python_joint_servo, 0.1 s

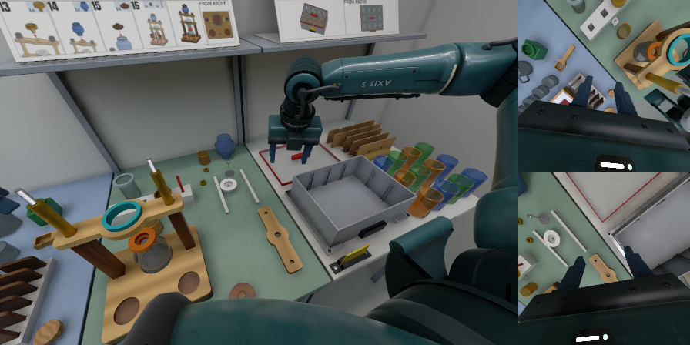R joints 121 56 -117 117 -88 80 83, 441 -261 961, 20 -9 -98, -43 -90 -1, 71. L joints 116 61 -100 104 -72 88 -11, 452 268 1033, 11 -16 -98, -82 -57 0, 40. Torso joints 336. Base. Head -23 42. Camera 106 -33 1271, 68 -29 -67, -39 -92 0
right.servo_j([2.109, 0.983, -2.040, 2.036, -1.533, 1.399, 1.448])
right.gripper.move(0.071)
left.servo_j([2.032, 1.066, -1.750, 1.821, -1.257, 1.540, -0.197])
left.gripper.move(0.040)
torso.move(0.336)
base.move(0.000, 0.000, 0.000)
head.move(-0.406, 0.736)

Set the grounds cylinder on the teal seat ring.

right.servo_j([2.108, 0.983, -2.040, 2.035, -1.533, 1.398, 1.447])
left.servo_j([1.989, 1.056, -1.763, 1.744, -1.289, 1.515, -0.245])
